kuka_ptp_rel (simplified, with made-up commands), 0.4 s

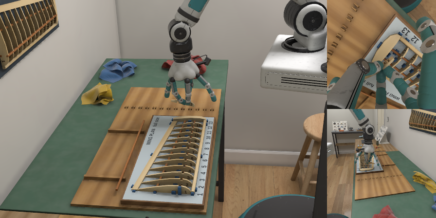R joints -29 23 124 4 36 -60, 417 212 103, -7 0 -100, 7 100 0, 2, tips 0 -8 146, 89 -29 145, 6 7 147, -6 7 147, -89 -29 145. Torso joints 718. Base. Camera -86 1622 840, 34 -82 -46, -93 -36 -5

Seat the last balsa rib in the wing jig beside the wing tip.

PTP_REL {A1 -3.75, A2 1.04, A3 2.76, A4 -0.89, A5 -3.52, A6 -10.12}
GRIP(0.0)
